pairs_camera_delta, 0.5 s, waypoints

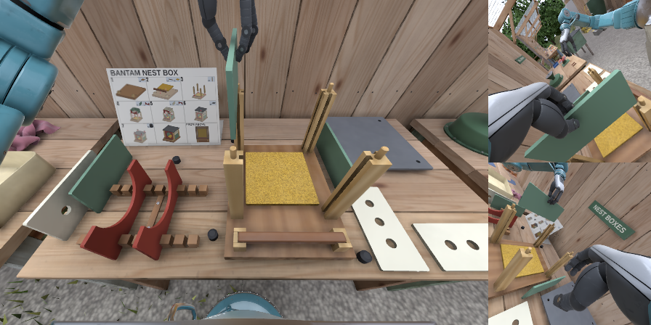R 401 -68 227, -14 50 86, -55 -76 35, 51, tips 15 14 124, 24 79 126, 6 80 125. L -21 -201 302, 8 66 75, -100 6 6, 3, tips 16 -39 123, 24 -57 125, 7 -57 124. Base. Head 0 48. Camera 495, 0 -67 -74

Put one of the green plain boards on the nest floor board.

R: position x=+0 y=+0 z=+0 grip=+1 thumb thumb_x=+0 thumb_y=-1 thumb_z=+0 index index_x=+0 index_y=+0 index_z=+0 middle middle_x=+0 middle_y=+0 middle_z=+0 | L: position x=+1 y=+130 z=+142 rotation rx=-0.5 ry=+0.3 rz=+0.3 grip=-3 thumb thumb_x=+3 thumb_y=-19 thumb_z=-8 index index_x=-2 index_y=+11 index_z=-4 middle middle_x=-1 middle_y=+11 middle_z=-6 | base forward=+0 left=+0 turn_left=+0.0
